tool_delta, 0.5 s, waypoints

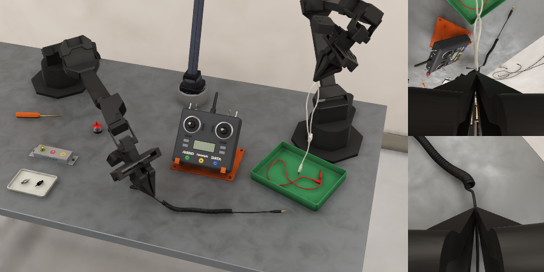R -165 1192 1193, 40 80 -44, -70 -4 -72, 1. L 269 893 1301, -58 80 -12, 17 -3 -98, 0. Camera 1233, -1 64 77, 100 2 0

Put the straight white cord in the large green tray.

R500500500500500500499 L562533542507511509500
